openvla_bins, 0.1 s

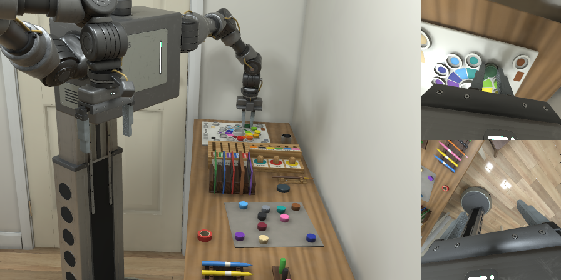R -221 -4 1073, -5 92 39, -59 29 -75, 110. L 166 -73 2247, -6 92 39, 100 5 3, 26. Base. Camera 833, 5 -92 -39

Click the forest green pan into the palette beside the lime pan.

128 128 128 128 128 128 255 126 133 128 127 128 129 1 128 128 128
